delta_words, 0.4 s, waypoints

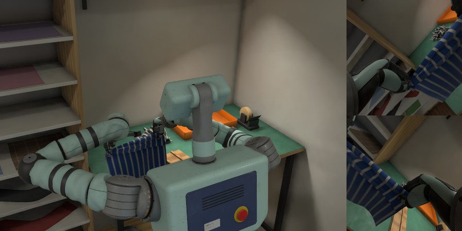R -42 760 1351, -8 98 15, -47 -17 86, 0, tips 14 38 102, 18 49 105, 4 50 104. L -219 760 1253, -9 99 15, 47 17 -87, 0, tips 14 -35 103, 18 -46 105, 3 -43 104. Base. Camera 1013, 1 44 90, 100 -2 0

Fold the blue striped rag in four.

R away 1t501508497i499492497m500497499 L right 0t501489495i499511496m500502499 B501500500
